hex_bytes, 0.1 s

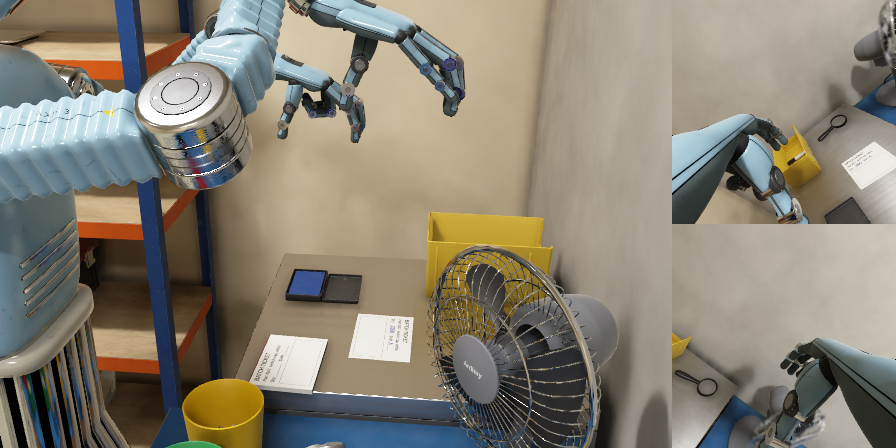R 78 213 891, 0 100 0, 99 0 -11, 108, tips 16 23 126, 25 155 127, 7 155 127, -11 156 122, -28 156 103. L -32 353 1238, 0 100 0, -99 0 12, 108, tips 16 -23 126, 26 -155 127, 6 -155 127, -10 -63 72, -21 -61 63. Camera 689, 0 40 92, 100 0 0

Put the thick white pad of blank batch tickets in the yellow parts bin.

8008008008008008000008008008008008008008008008008008008008008008008AE7BE8F4800800800000800800800800800800800800800800800800800800800
